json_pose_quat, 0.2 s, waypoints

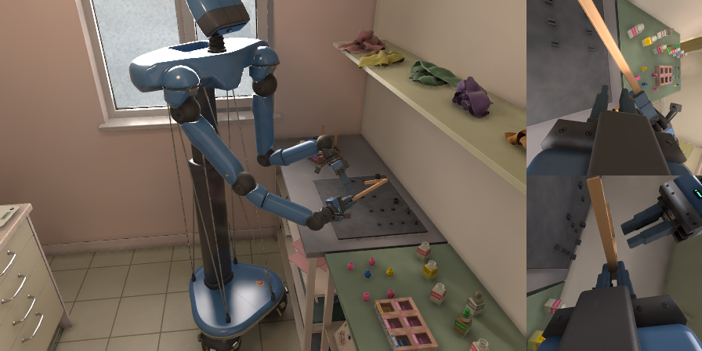R 570 229 1038, 9 100 0, -50 4 86, 13. L 518 292 1052, 71 -7 -71, 46 -72 53, 23. Base. Camera 1265 -988 1947, -61 61 -50, 71 70 -2
{"right": {"position": [0.570, 0.229, 1.038], "rotation": [0.213, -0.155, 0.691, 0.674], "gripper": 0.013}, "left": {"position": [0.518, 0.292, 1.052], "rotation": [0.172, 0.861, 0.334, 0.343], "gripper": 0.023}, "base": [0.000, 0.000, 0.000]}

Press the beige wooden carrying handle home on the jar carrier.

{"right": {"position": [0.570, 0.230, 1.038], "rotation": [0.216, -0.157, 0.689, 0.673], "gripper": 0.000}, "left": {"position": [0.525, 0.306, 1.057], "rotation": [0.199, 0.832, 0.402, 0.328]}}
